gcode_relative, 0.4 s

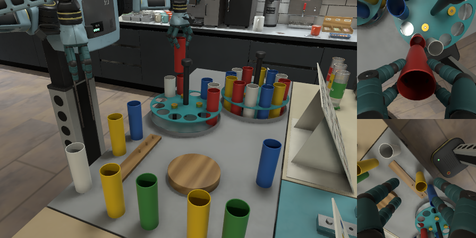R 310 -370 330, 0 0 -100, -75 66 0, 54, tips 18 -35 131, 19 35 131, -19 35 131, -19 -35 131. L 400 161 297, 0 1 -100, -51 -86 -1, 31, tips 19 23 130, 19 -24 130, -19 -23 131, -19 24 130. Base. Camera 853 -936 593, -33 80 -50, 92 39 0

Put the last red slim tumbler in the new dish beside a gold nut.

T1 G91 G1 X-0.1 Y-0.4 Z-0.1 A0.0 B0.0 C0.0 S53.7
T2 G91 G1 X10.6 Y-110.0 Z1.1 A-0.1 B-0.5 C3.9 S15.2
